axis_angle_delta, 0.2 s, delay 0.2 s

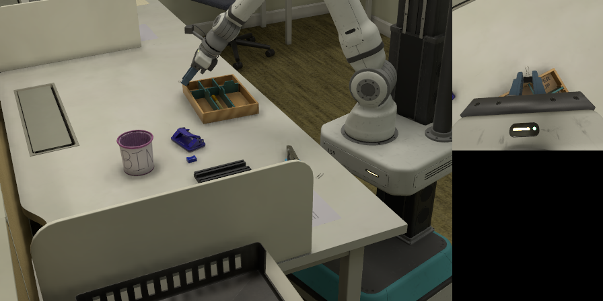R 368 -499 81, 44 -44 -78, -68 -73 4, 19. Base. Camera 1335 1058 870, -50 -70 -50, -80 60 -5

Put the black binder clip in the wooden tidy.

position: -7.9 -0.5 0.4; rotation: 0.32 0.37 0.87 23.2; gripper: 0.0
base: 0.0 0.0 0.0
